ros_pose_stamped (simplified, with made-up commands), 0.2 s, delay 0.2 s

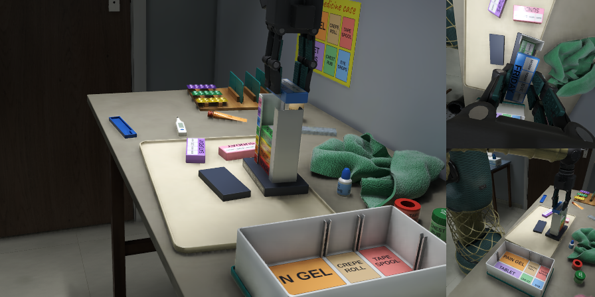R 789 37 204, 0 -1 -100, 99 13 0, 39. Camera 556 -831 419, 14 92 -36, 99 -13 5
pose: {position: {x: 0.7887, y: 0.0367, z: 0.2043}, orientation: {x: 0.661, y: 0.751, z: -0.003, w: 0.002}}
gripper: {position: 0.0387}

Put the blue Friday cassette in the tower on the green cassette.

pose: {position: {x: 0.7855, y: 0.0634, z: 0.2002}, orientation: {x: 0.662, y: 0.749, z: 0.000, w: 0.001}}
gripper: {position: 0.0367}
